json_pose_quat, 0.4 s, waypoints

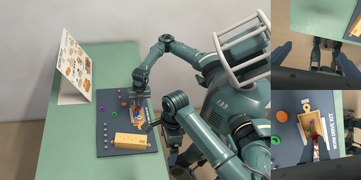R 393 -248 73, 0 0 -100, -100 0 0, 12. L 359 208 327, 0 0 -100, 0 -100 0, 110. Base. Camera 544 720 1047, -10 -74 -66, -99 11 2
{"right": {"position": [0.393, -0.248, 0.073], "rotation": [0.000, -0.709, 0.706, 0.000], "gripper": 0.012}, "left": {"position": [0.359, 0.208, 0.327], "rotation": [0.000, 1.000, 0.000, 0.000], "gripper": 0.110}, "base": [0.000, 0.000, 0.000]}

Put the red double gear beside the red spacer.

{"right": {"position": [0.393, -0.248, 0.051], "gripper": 0.000}}
